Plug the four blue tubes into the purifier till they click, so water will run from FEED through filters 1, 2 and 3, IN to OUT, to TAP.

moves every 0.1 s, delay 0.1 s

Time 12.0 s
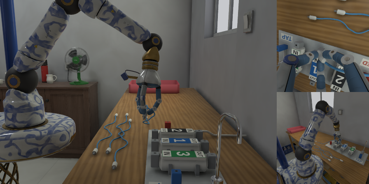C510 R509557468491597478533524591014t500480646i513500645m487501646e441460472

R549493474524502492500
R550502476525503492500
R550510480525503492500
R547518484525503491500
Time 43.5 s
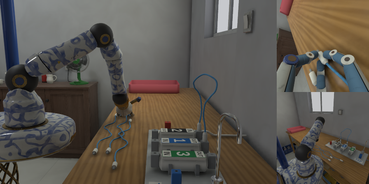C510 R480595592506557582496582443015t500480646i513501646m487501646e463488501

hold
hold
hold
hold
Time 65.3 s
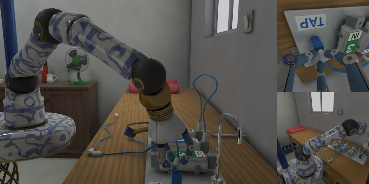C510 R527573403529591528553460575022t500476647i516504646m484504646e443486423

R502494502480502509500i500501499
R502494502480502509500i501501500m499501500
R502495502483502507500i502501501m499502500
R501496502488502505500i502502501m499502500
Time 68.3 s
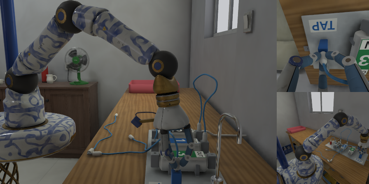C510 R527575405515599492559498581012t500487647i513507648m488507648e451478442

Rt500510495i485492492m515492492
R499504500t500513493i482489488m519489488
R498508501t500515492i479488486m522488486
R498509500t500517491i477487485m524487484
R499509498t500520488i474485481m528485480
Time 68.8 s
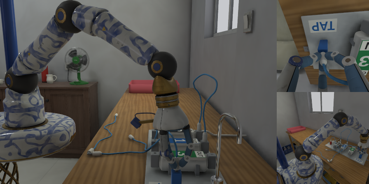C510 R527576405516598492559497581010t500488646i511507647m488506647e451478442

R501508497t500522487i472483478m530484477
R503508498t500523486i470482476m531483476
R503508500t500524485i468481474m533482474
R502508503t500525484i467481473m533481472
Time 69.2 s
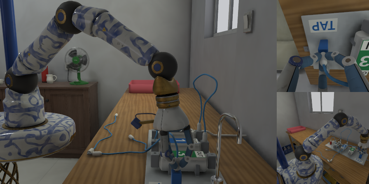C510 R527576405515598492559497581009t500489646i511507647m488506647e452478442

R500508503m534481472
R498507502
R498507501
R500507500
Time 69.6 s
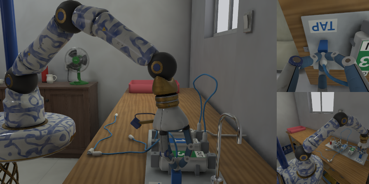C510 R527576405515598492559498581009t500489646i511507646m488505647e451478442

R501507499
hold
hold
R500504500t500519489i474484481m527485481
R500499501t500507497i490494495m510495495
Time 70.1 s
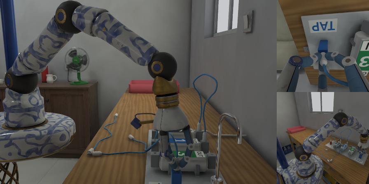C510 R527576405515598492559498581009t500489645i511507646m488506647e451478442

R501490500t500499500i501500500m500500501
R501481500i501501500m499501500
R501481499500500500500t500499499i501501499m499501499
R500489500t500498499i500500499m498501499
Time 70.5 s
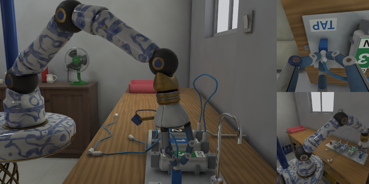C510 R527572405515599492559498581013t500487646i514509648m487506648e450477443

Rt500493500i505503499m494504499
Rt500493501m495504500
Ri505502500
hold
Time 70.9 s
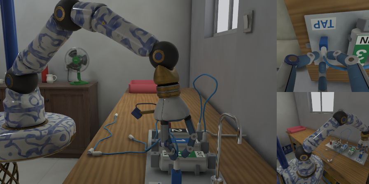C510 R527570405515599492559498581022t500481646i516510646m483509646e450476443

hold
R497503501t500502500i498499500m503499500
R495505502t500508500i493496500m505497500
R496503502t500504500i491495500
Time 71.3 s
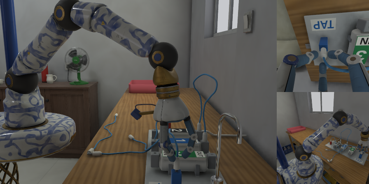C510 R527570405515599492559498581024t500481646i517510646m483510647e450476443

Rt500505500i496497500m505497500
R501500499t500504500i496497500m505497500
R503500498t500505498i494496497m508496496
R503502498t500517490i478487484m522487484
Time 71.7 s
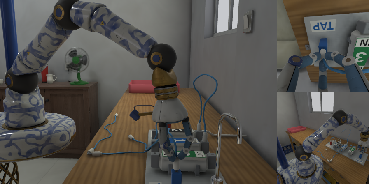C510 R526571405515599492559498581009t500488646i511506647m488507647e449475443

R503504498t500520488i474485480m525485480
R502506499t500513493i480490487m519490487
R501509498t500509496i485492491m514493492
R501512499t500504499i490495495m509496496
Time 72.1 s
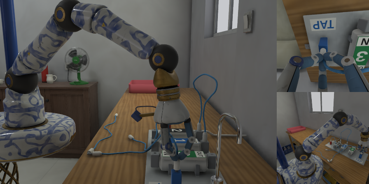C510 R527572405515599492559497581003t500492644i509504645m491505645e450477443

R500514499t500501500i494497497m505498498
R500515499
R500516498
hold
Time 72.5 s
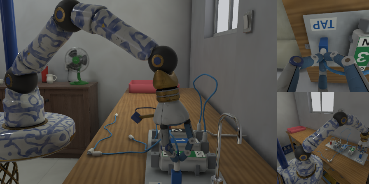C510 R527572405515598492559497581004t500491644i510505645m490505645e451477442

R501512500i493497498m506497498
hold
hold
hold
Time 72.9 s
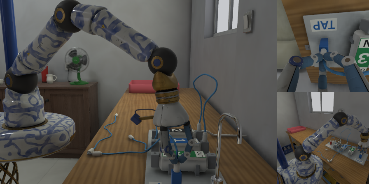C510 R527573404515598492559497581005t500491644i510505645m490505645e451477442

R501506500t500501500i495498498m505498498
R500501500500500500500t500496501i500501499m500501499
R500500499t500491502i506504501m495504501
R499499499t500490502i507505501m494505501
R498497498i507506502m494504501
